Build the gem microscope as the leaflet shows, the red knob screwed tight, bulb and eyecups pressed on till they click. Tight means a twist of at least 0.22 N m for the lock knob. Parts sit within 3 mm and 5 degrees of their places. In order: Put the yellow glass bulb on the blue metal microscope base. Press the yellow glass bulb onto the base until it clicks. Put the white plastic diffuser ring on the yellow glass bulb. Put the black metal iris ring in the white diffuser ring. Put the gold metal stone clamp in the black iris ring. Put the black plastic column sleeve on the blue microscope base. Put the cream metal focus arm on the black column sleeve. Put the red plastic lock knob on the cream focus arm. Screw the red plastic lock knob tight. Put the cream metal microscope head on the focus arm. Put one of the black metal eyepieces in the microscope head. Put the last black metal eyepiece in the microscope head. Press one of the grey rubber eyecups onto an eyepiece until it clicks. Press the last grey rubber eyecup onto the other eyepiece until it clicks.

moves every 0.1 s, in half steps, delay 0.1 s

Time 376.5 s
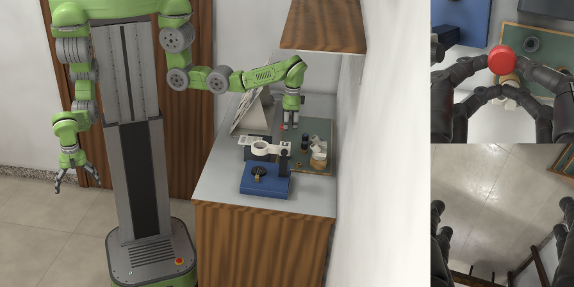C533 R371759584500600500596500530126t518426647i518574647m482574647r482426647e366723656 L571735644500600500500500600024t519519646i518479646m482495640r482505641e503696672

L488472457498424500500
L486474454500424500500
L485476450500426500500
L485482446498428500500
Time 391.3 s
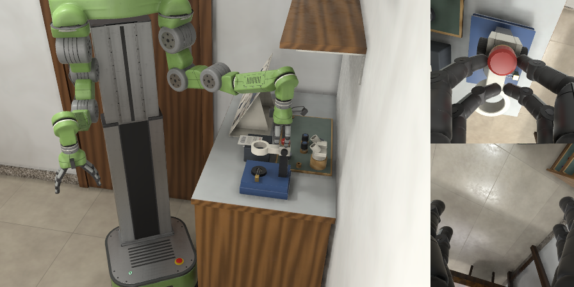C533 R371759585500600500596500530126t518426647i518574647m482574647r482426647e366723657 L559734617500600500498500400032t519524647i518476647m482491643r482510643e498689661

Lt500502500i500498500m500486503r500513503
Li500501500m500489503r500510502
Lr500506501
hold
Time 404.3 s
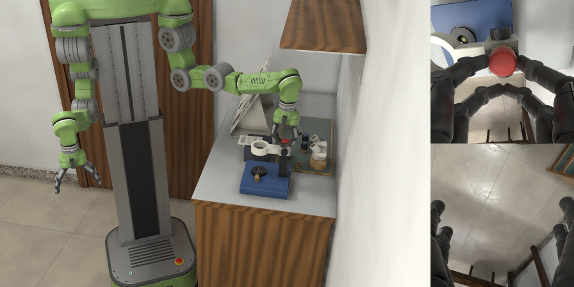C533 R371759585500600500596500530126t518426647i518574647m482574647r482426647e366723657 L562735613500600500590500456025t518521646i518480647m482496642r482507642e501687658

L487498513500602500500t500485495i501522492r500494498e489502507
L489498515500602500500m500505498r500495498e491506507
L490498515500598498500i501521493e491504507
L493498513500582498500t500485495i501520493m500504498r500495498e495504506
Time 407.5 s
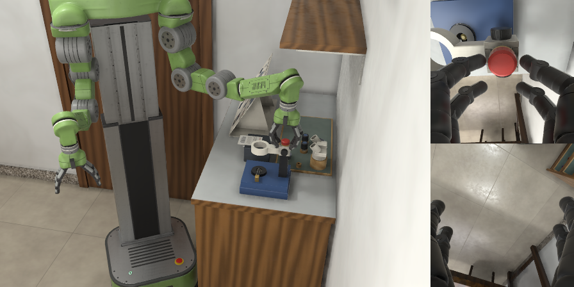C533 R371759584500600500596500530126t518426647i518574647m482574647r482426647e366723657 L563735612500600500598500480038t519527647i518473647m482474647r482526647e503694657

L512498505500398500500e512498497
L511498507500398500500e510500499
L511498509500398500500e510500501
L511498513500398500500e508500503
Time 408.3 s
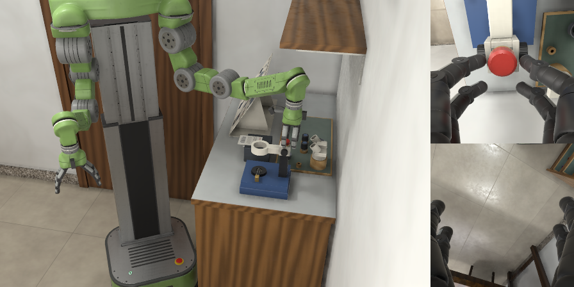C533 R371759585500600500596500530126t518426647i518574647m482574647r482426647e366723657 L568735616500600500520500598038t519527647i518473647m482474647r482526647e507694657

L494498518500398500500e493502509
L492498517500396500500e491498511
L489498515500396500500e489500509
L487498513500402500500e489500509
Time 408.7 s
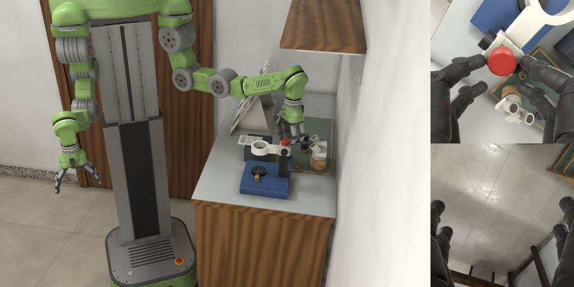C533 R371759585500600500596500530126t518426647i518574647m482574647r482426647e366722657 L567735619500600500445500584038t519527647i518473647m482474647r482526647e506694659

L489498509500420500500e491502507
L491498507500442500500e494498503
L494498503500468500500e496498502
hold
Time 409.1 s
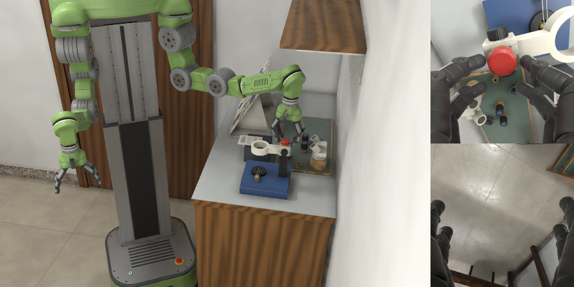C533 R371759585500600500596500530126t518426647i518574647m482574647r482426647e366723657 L566735621500600500410500543038t519527647i518473647m482474647r482526647e504694661

hold
hold
Lt500494500i500506500m500505500r500494500
L498496502t500488500i500511500m500511500r500489500
Lt500487500i500512500m500512500r500488500
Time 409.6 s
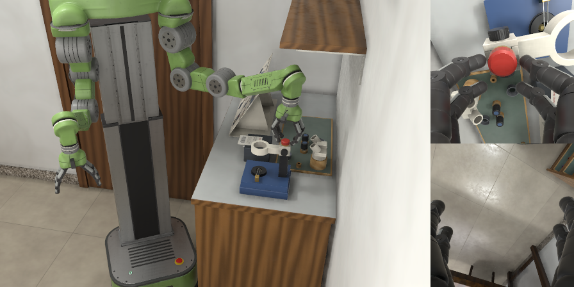C533 R371759584500600500596500530126t518426647i518574647m482574647r482426647e366723657 L566735621500600500409500542036t519526647i518474647m482474647r482525647e504694661

L498498502500504500500t500499499i500502499m500502499r500498499
L500498500500520500500t500490495i500516493m500511495r500489494
L504500498500542500500t500480490i500531485m500523488r500477487
L507498495500568498500t500473487i500539479m500531482r500469482
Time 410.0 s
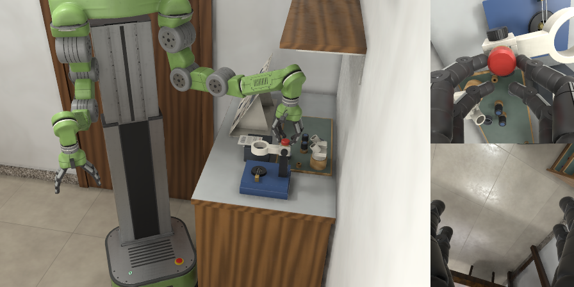C533 R371759585500600500596500530126t518426647i518574647m482574647r482426647e366723657 L566735621500600500412500548028t519521647i518477647m482484645r482516645e504694661

L507496491500588498500i500537480m500522487r500478487
L505496488500596500500t499471487i500539480m500521488r500479489e505472492
L503496488500598500500e505470494
L499496488500598500500t499472487e503476494
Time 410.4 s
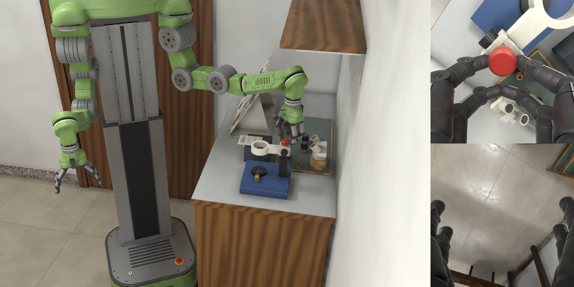C533 R371759585500600500596500530126t518426647i518574647m482574647r482426647e366723657 L568735618500600500464500593025t519520646i518479646m482494641r482504640e505688659

L497496486500598500500e503490492
L495496485498596500500e503498492
L491496487500596500500e501500492
L489496489500598500500e499500492
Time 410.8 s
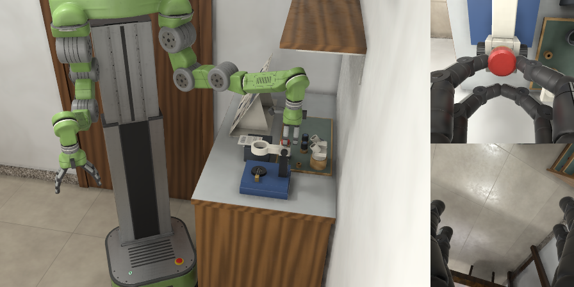C533 R371759584500600500596500530126t518426647i518574647m482574647r482426647e366723657 L568735615500600500528500596024t518520646i518479646m482494641r482504641e505687658

L487496489500598500500e496498496
L485496492500598500500e492500497
L482496494500598500500e492498499
L482496496500598500500e490502499
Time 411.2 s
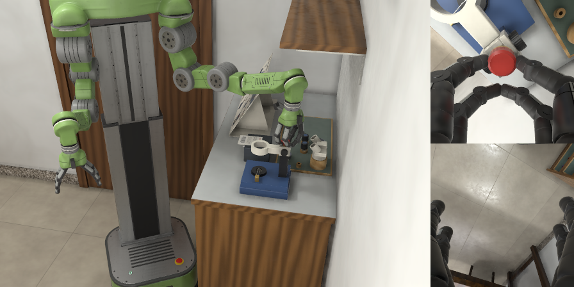C533 R371759584500600500596500530126t518426647i518574647m482574647r482426647e366723657 L566735613500600500586500551024t518520646i518479646m482494641r482504641e504687657

L482498500500596500500
L484496502500578500500
L488496503500556500500e494500501
L492496503500528500500e498506500
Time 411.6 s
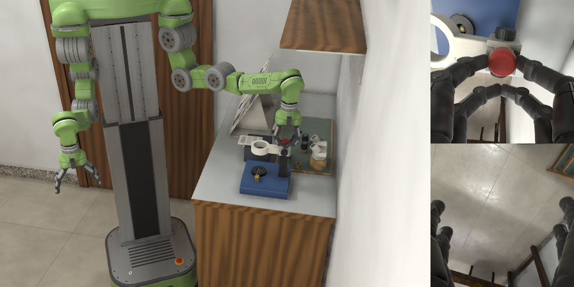C533 R371759584500600500596500530126t518426647i518574647m482574647r482426647e366723657 L563735612500600500599500485024t518520646i518479646m482494641r482504641e502686658

Le500504498
hold
L496496502500500498500
hold
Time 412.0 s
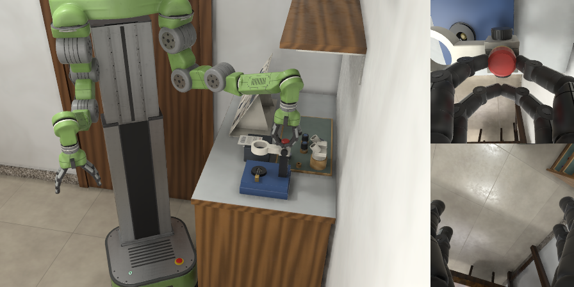C533 R371759584500600500596500530126t518426647i518574647m482574647r482426647e366723657 L563735612500600500596500473024t518520646i518479646m482494641r482504641e502687658

L496496502500500500500
hold
L496496502500504500500
L494496503500518500500
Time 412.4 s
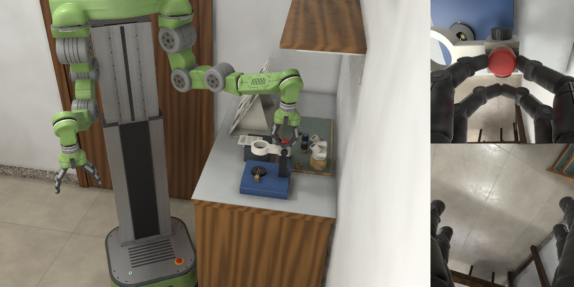C533 R371759585500600500596500530126t518426647i518574647m482574647r482426647e366723657 L563735612500600500596500472024t518520646i518479646m482494641r482504641e502687658

L491496505500536500500i499539479r500480488
L489496507500556498500e494498503
L487496509500570498500e491500505
L489496509500564500500e494500503
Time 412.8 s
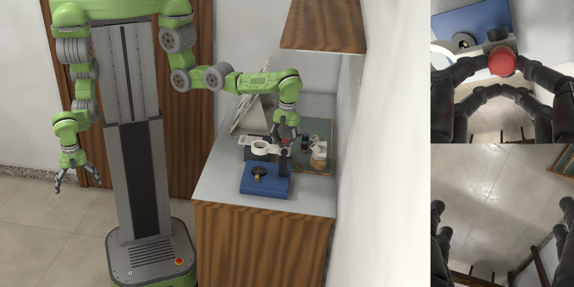C533 R371759584500600500596500530126t518426647i518574647m482574647r482426647e366723657 L562735613500600500585500448024t518520646i518479646m482494641r482504641e501687659

L491498507500546500500e498504502
L493498505500524500500e498506500
hold
hold
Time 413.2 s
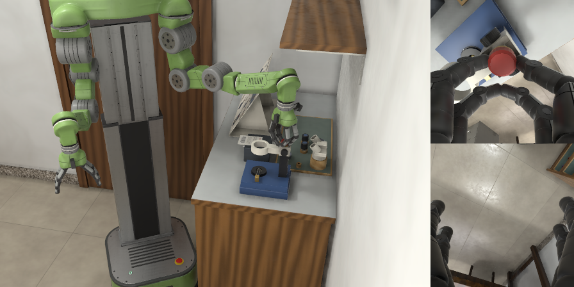C533 R371759584500600500596500530126t518426647i518574647m482574647r482426647e366723657 L560735614500600500561500421024t518520646i518479646m482494641r482504641e500688659

L496496504500516498500i499539479
L493496507500538498500
L493496511500558500500i499540478e496500504
Re500498498 L493498513500572500500i499539479e498508504
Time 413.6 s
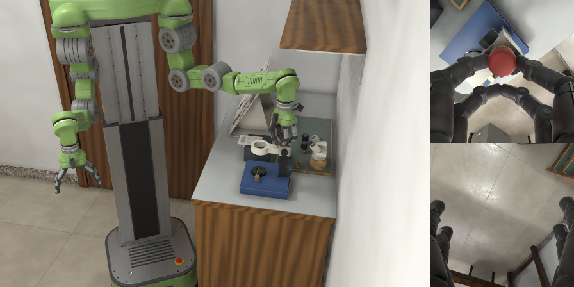C533 R371759584500600500596500530126t518426647i518574647m482574647r482426647e366723657 L560735614500600500545500411024t518520646i518479646m482494641r482504641e499687660

L495496512500564500500i499539479e498506504
L497496510500546500500i499539479e500500502
L497496506500524500500i499539478
Li499539478
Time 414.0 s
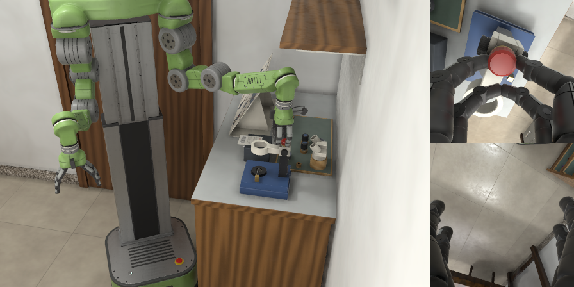C533 R371759585500600500596500530126t518426647i518574647m482574647r482426647e366723657 L559735616500600500507500400024t519520646i518479646m482494641r482504641e498688661

L498496502500502498500i499539478
Lt500473487i499539478
Li499539478
Li499539478
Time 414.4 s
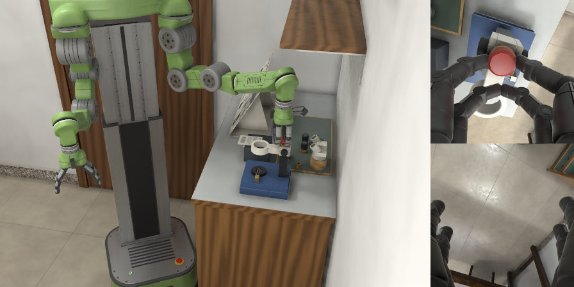C533 R371759584500600500596500530126t518426647i518574647m482574647r482426647e366723657 L559735616500600500503500400024t519520646i518479646m482494641r482504641e498688661

Li499539478
Li499539478
Li499539478
Li499539478
Li499539478
Li499539478
Li499539478
L498496504500510500500i499539478
Re500498498 L497496508500526500500i499539478e502502500
L499496510500546500500i499539478e500504502
L501496512500566500500i499539478e502504504
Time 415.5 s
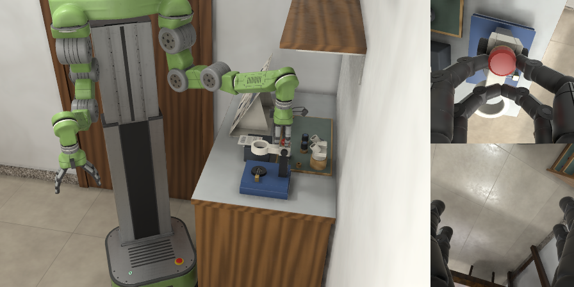C533 R371759584500600500596500530126t518426647i518574647m482574647r482426647e366722657 L559735617500600500495500400024t519520646i518479646m482494641r482504641e498688661

L501496512500570500500e500500504
L503496510500556498500
L501496508500536498500
L498496504500516500500
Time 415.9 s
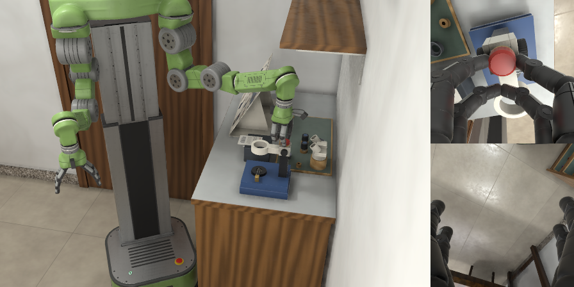C533 R371759585500600500596500530126t518426647i518574647m482574647r482426647e366722657 L560735619500600500451500413024t520520646i518480646m482494641r482504641e498688662

hold
hold
Lt499486495i500521492m500511495r500489495
Lt500499500i500500501m500501500r500499500
L498496504t500501500i500499500m500499500r500501500
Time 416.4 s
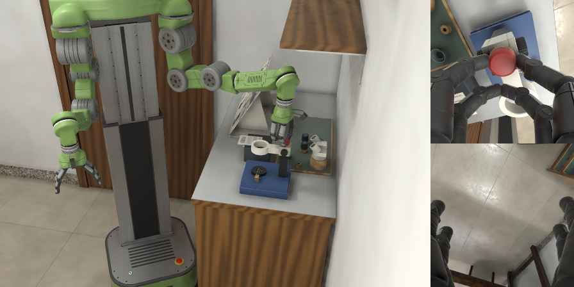C533 R371759584500600500596500530126t518426647i518574647m482574647r482426647e366722657 L560735619500600500446500416025t520520646i518479646m482494641r482504641e498688662

Lt500501500i500499500m500499500r500501500
L498498502t500501499i500499499m500499499r500502499
Lt500502499i500498499m500498499
Lt499506499i500494499m500489502r500513502
Lm500486504r500516504
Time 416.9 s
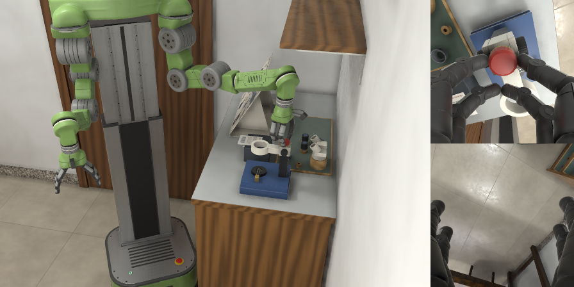C533 R371759585500600500596500530126t518426647i518574647m482574647r482426647e366722657 L560735619500600500445500417031t520523646i518477647m482491642r482507641e498688662

Lt498502500i500497500m500486504r500516504
Li500500501m500491503r500510504
Lr500506502
Lm500497500
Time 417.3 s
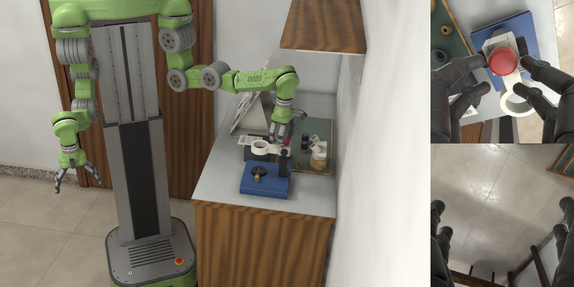C533 R371759585500600500596500530126t518426647i518574647m482574647r482426647e366722657 L560735619500600500445500417039t519527646i518472646m482477646r482523645e498688662

L496498500500490500500i500501500m500498500
L496498498500468500500
L495498493500444500500
L495498491500420500500
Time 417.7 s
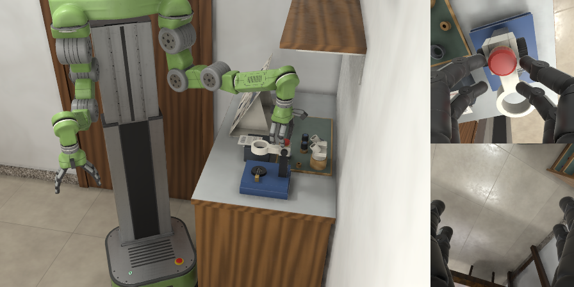C533 R371759585500600500596500530126t518426647i518574647m482574647r482426647e366722657 L560734618500600500454500411038t518527646i518473647m482474646r482526646e498688662

L495498487498406500500
L497500486500402498500
L501498488500402500500
L503498488498402500500e511508489
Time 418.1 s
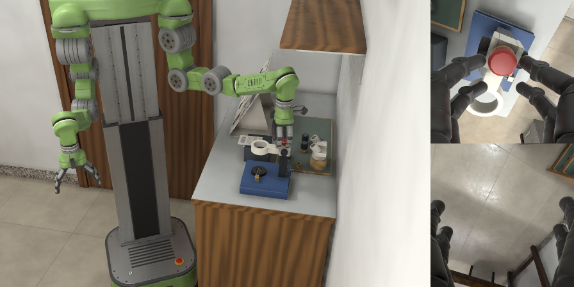C533 R371759585500600500596500530126t518426647i518574647m482574647r482426647e366722657 L559735616500600500520500402038t518527646i518473647m482474646r482526646e499692660

Re500498498 L505498490500414500500e509504491
L505498494500434500500
L502498498500458500500
L500498500500482500500
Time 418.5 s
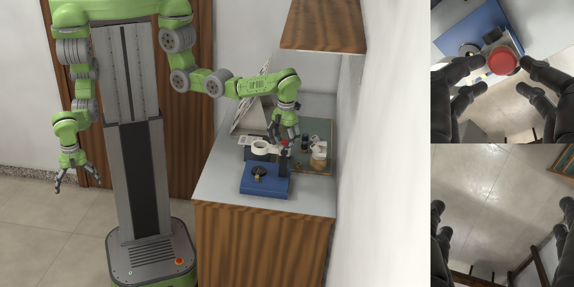C533 R371759584500600500596500530126t518426647i518574647m482574647r482426647e366722657 L561735613500600500574500433038t518527646i518473647m482474646r482526646e502694658

hold
hold
hold
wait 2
L498500502
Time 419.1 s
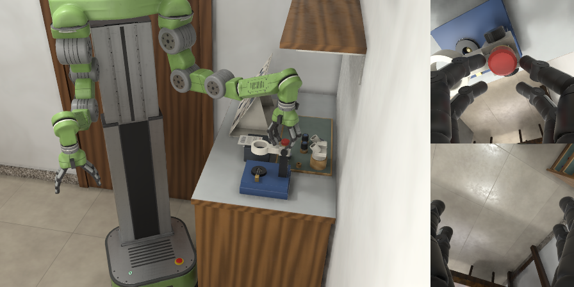C533 R371759585500600500596500530126t518426647i518574647m482574647r482426647e366722657 L561735613500600500579500439038t518527646i518473647m482474646r482526646e502694657

hold
hold
hold
L496498502500498498500t500496500i500506499m500505500r500495500
Lt500490500i500512499m500510500r500489500
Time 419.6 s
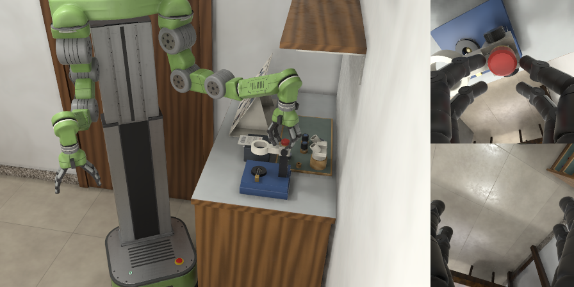C533 R371759584500600500596500530126t518426647i518574647m482574647r482426647e366722657 L561735613500600500579500439038t518527646i518473647m482474646r482526646e502694657

Lt500489500i500512500m500511500r500488500
Lt500495500i500505500r500492500
Lt500492496i500514494m500510495r500490495
L496500504500502500500t500482491i500528486m500522488r500478488
